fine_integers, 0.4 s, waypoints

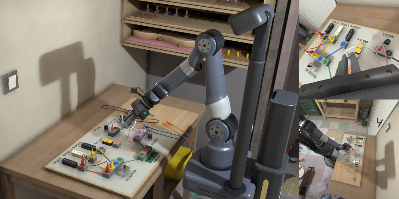R 489 75 144, 54 48 -69, 65 -76 -1, 10. Base. Camera -273 1505 1035, 37 -82 -43, -90 -43 5
48947,7511,14397,-24908,-9213,-10578,1041,0,0,0

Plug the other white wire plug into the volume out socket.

45876,-6904,15293,-25093,-9245,-10491,23,-3,3,-2
